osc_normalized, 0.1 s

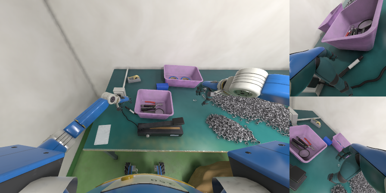R 462 -299 362, 0 1 -100, 100 0 0, 54, tips 15 12 124, 21 81 125, 4 82 125. L 612 159 77, 0 0 -100, -78 62 0, 96, tips 15 12 123, 21 -104 125, 4 -106 125. Base. Head 0 49. Camera 131 -1 754, 66 0 -75, 0 -100 0

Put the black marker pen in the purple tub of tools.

[0.000, 0.000, 0.000, 0.000, 0.000, 0.000, -0.13, 0.000, 0.000, 0.000, 0.000, 0.000, 0.000, 0.000, 0.000, 0.000, 0.000, -0.002, -0.010, 0.000, 0.000, 0.000, -0.71, -0.001, -0.084, 0.011, -0.006, 0.056, 0.013, 0.000, 0.028, 0.005, 0.000, 0.000, 0.000, 0.000, 0.000]
